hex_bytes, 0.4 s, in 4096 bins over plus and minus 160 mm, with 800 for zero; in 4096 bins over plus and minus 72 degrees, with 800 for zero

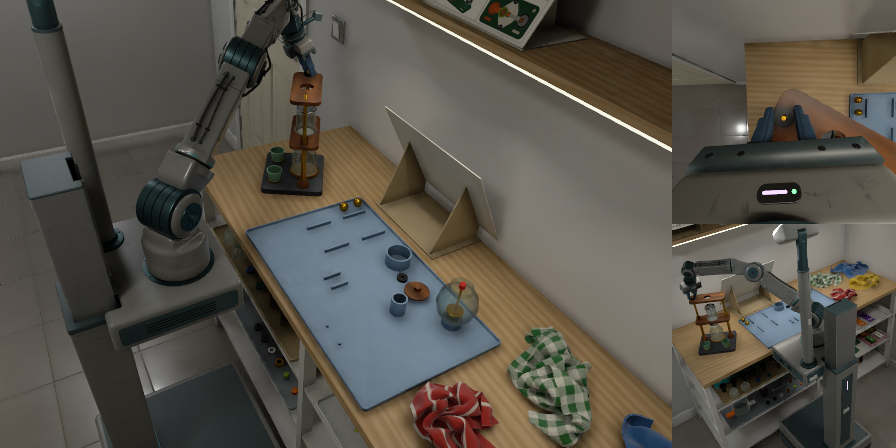R -39 681 1606, 36 91 22, 54 -1 -84, 29. Base. Camera 1024, 4 63 78, 100 -7 0

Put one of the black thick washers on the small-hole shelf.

7FE7FD804800800800A3C800800800
